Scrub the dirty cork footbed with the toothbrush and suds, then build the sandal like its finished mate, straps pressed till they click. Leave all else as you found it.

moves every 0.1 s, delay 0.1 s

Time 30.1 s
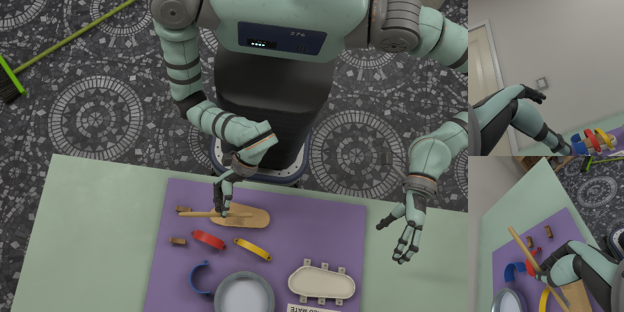C574 R501766292491525404444579526000t513533604i515546605m504545605e477778365 L583737273448557436492571570081t513510603i518411604m503411605e660731364

R522509494500498505500e496487478
R504514499501496512500e491496492
R496512502502494523500e495503503
R495506503503492530500e500504507
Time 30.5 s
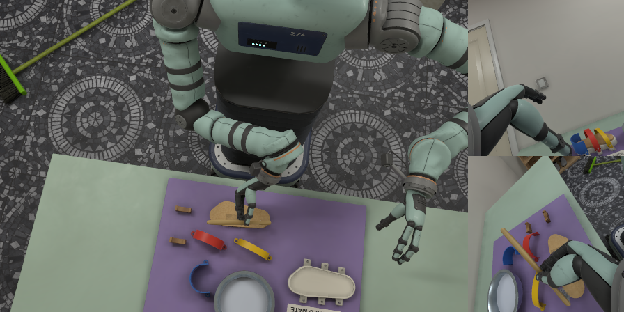C574 R509771289491525404433570525000t511533604i515546605m504546605e476776361 L583737272448557436492571570081t513510603i518411604m503411605e660731364

R494502503502494521500e498504506
R490500503e492502503
R478499504
R465499506
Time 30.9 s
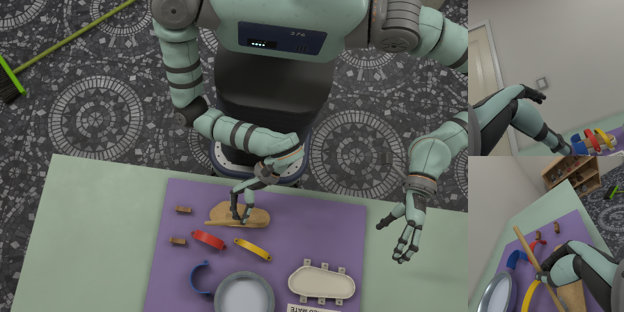C574 R505773290491525404417551521000t513533604i515547605m504544605e472777364 L583737273448557436492571570081t513510603i518411604m503411605e660731364

R460499507500500500500
R460498507
R460498507e470503514
R463499506e477505519
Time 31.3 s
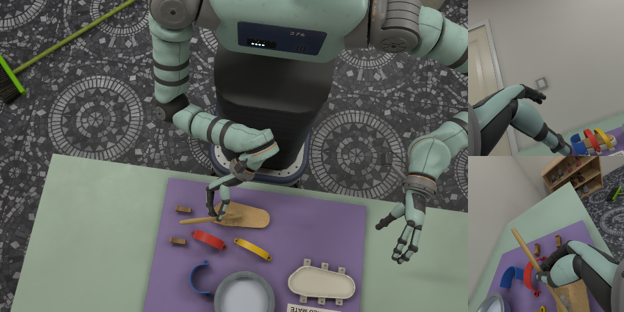C574 R489773292491525404417551521000t513533604i515547605m504544605e457779369 L582736273448557436492571570081t513510603i518411604m503411605e660731364

R474499505i502485493e486503515
R486498503500501498500e492500506
R493496502499504485500e497499499
R496493502497508473500t496519492i495491496m500498499
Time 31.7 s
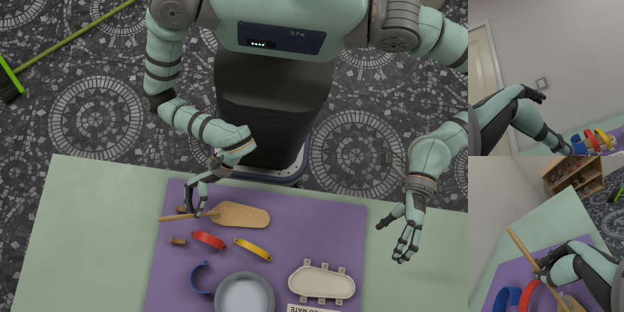C574 R479772294492525404419555522000t516531605i523544605m504543604e453780373 L583736273448557436492571570081t513510603i518411604m503411605e660731364

R501487501497507475500i494494497e513502498
R505484500499505483500t498520492m500495498e519502495
R505488500499503491500t501518493i497491496m500492496
hold
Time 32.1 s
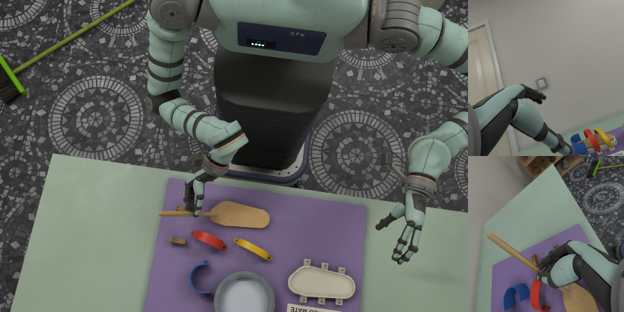C574 R480768294491525404443578526001t511534604i519545605m504548606e458780372 L583737273448557436492571570081t513510603i518411604m503411605e660731364

Ri498489495m500491495
hold
hold
hold
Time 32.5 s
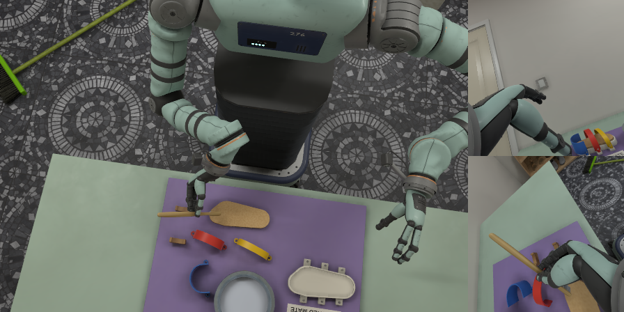C574 R480767294491525404444579526000t511533604i518545605m503547606e458780372 L583737273448557436492571570081t513510603i518411604m503411605e660731364

Rt503518493i499489495m500492497
hold
hold
R498489501499499501500t503514494i499491496m501495497
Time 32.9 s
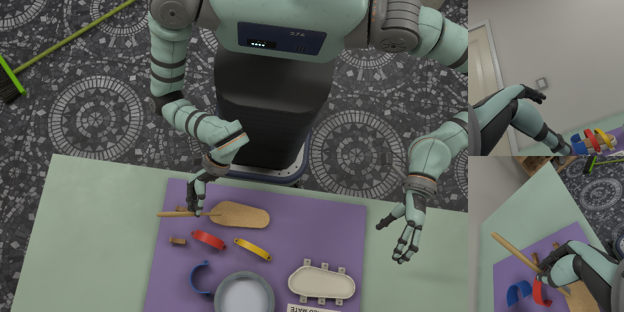C574 R480767294490525404444579526000t511533604i518545605m503547606e458780372 L583737273448557436492571570081t513510603i518411604m503411605e660731364

R498480501497497504500t502512496i499493497m501496498
R497479500491493511500t502510497i500494498
R496481500484490518500t501508497i500494498
R494483499481488522500i500495498
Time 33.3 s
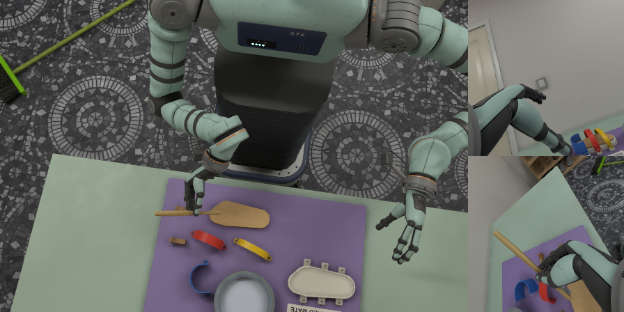C574 R480760293495515401433573514001t512532605i518546605m503547606e452779371 L583737273448557436492571570081t513510603i518411604m503411605e660731364

R493483498479487524500t501507498e452484506
R493483498479486524500t501507498i500496499m500497499e451479506
R494484498479486524500t501506498e454476507
R494484498479486524500e457472506
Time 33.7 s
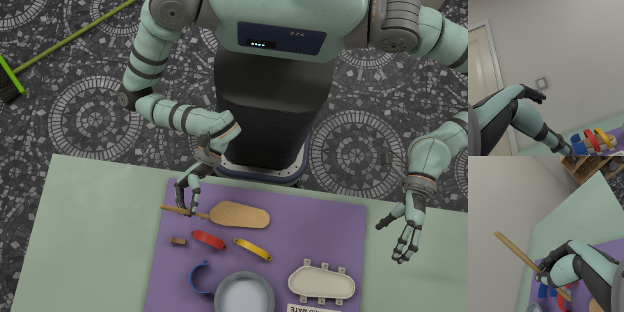C574 R478752292515486402412544480002t512532605i518546605m503546606e432770374 L583736273448557436492571570081t513510603i518411604m503411605e660731364

R493484498480486525500
R493485497480486525500i499497499
R493488496480485525500
R493493496481485525500
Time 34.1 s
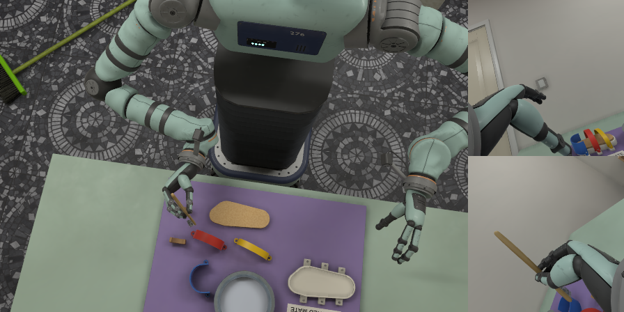C574 R476745291543469416411499455002t513532604i518546605m503546606e416757377 L583736273448557436492571570081t513510603i518411604m503411605e660731364

R493496496482485526500t501506499
R493500496483484526500
R493504496484484526500
R493509496486484527500
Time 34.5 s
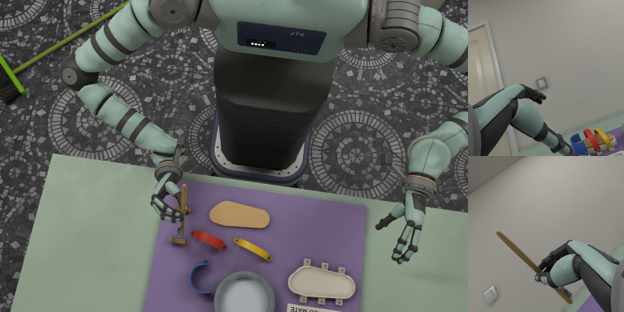C574 R474745289573473438433453442002t513532605i518546606m503546606e408745376 L582736273448557436492571570081t513510603i518411604m503411605e660731364

R493512496486484527500e495476486
R494516495487484528500e499479482
R495519495487484528500e503485480
R495523496488484529500e506488479
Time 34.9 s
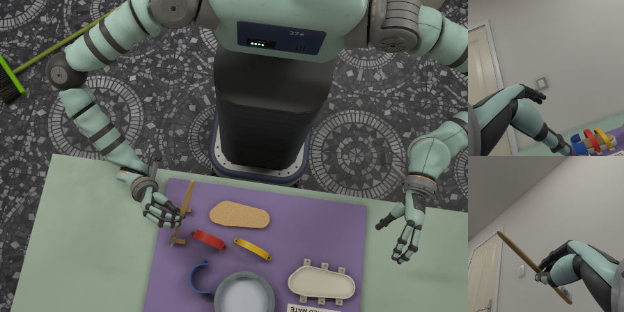C574 R472753288592498461475421444002t513532605i518546606m503546606e407736369 L582736273448557436492571570081t513510603i518411604m503411605e660731364

R496526496489485530500e508489477
R497528496489485530500
R497529497489485529500
R497526497490485527500
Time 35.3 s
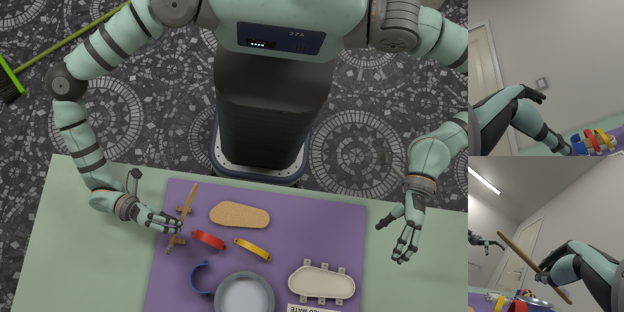C574 R470767286592534480524412458002t513532605i518546606m503546606e412732359 L582736273448557436492571570081t513510603i518411604m503411605e660731364

R498524497491487525500
R499518498493490520500
R500511500496494513500
R500505501498497507500
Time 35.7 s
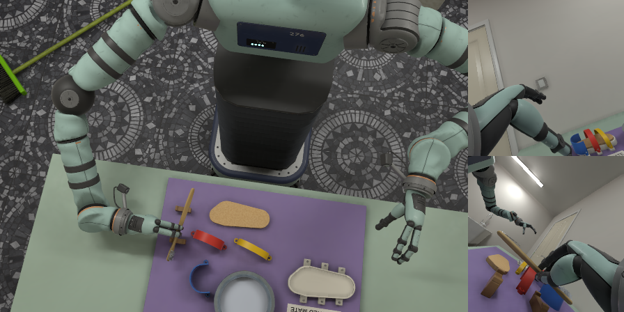C574 R468778285579561490557422476002t513532605i518546606m503546606e416730353 L582737273448557436492571570081t513510603i518411604m503411605e660731364

hold
hold
hold
hold
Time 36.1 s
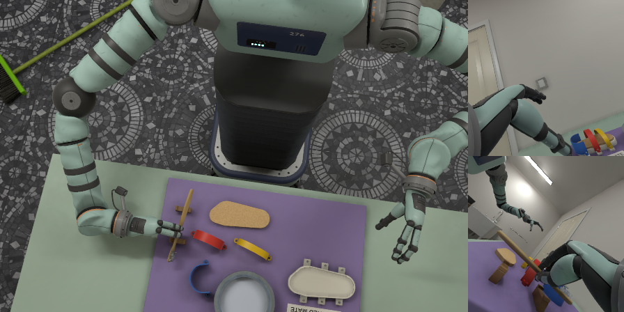C574 R468779285576564490561424477002t513532605i518546606m503546606e416730352 L582736273448557436492571570081t513510603i518411604m503411605e660731364

hold
hold
R501498502
hold
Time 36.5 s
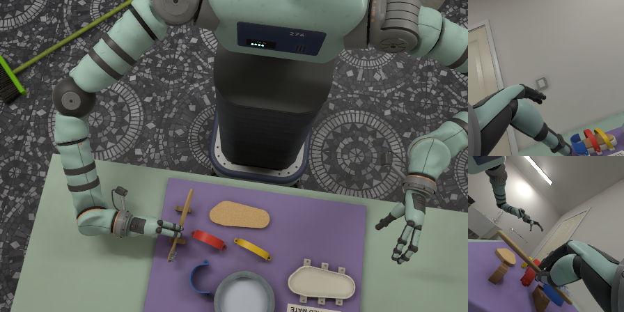C574 R468779285576564490561424477002t513532605i518546606m503546606e416730352 L582736273448557436492571570081t513510603i518411604m503411605e660731364

hold
hold
R500500500498496500500
R500502500496493501500
